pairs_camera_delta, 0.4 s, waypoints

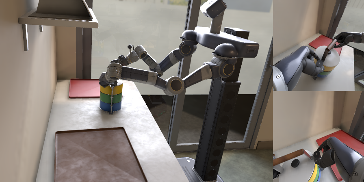R -159 -109 1603, -40 86 -33, -87 -25 42, 12, tips 11 28 124, 15 66 126, 7 44 64, -9 42 56, -22 41 51. L -138 -43 1447, 28 45 85, 87 25 -42, 13, tips 18 -27 125, 15 -66 125, 7 -44 63, -10 -42 56, -22 -42 51. Base. Camera 706, 9 -92 -37

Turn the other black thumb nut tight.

R: position x=-2 y=+2 z=+1 rotation rx=+2.2 ry=-16.6 rz=-6.8 grip=+4 thumb thumb_x=+1 thumb_y=-3 thumb_z=+0 index index_x=+0 index_y=+3 index_z=+0 middle middle_x=+0 middle_y=+0 middle_z=+1 ring ring_x=+0 ring_y=-1 ring_z=+1 little little_x=+1 little_y=+0 little_z=+1 | L: position x=+3 y=+2 z=-2 rotation rx=+1.1 ry=-16.8 rz=-7.1 grip=+4 thumb thumb_x=+1 thumb_y=+3 thumb_z=+0 index index_x=+1 index_y=-3 index_z=+0 middle middle_x=+0 middle_y=+0 middle_z=+0 ring ring_x=+0 ring_y=+0 ring_z=+0 little little_x=+0 little_y=+0 little_z=+0 | base forward=+0 left=+0 turn_left=+0.0
